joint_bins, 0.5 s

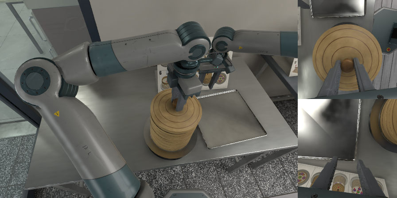R joints 116 12 -112 85 -62 78 57, 627 -6 178, 0 0 -100, -14 99 0, 49. L joints 125 39 -92 118 123 -95 9, 452 159 300, 0 0 -100, -95 -32 0, 31. Torso joints 579. Base. Camera 122 256 802, 57 1 -82, 0 -100 -1

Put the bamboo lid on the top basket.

128 128 128 128 128 128 128 97 126 128 128 130 126 130 129 103 128 128 128 128
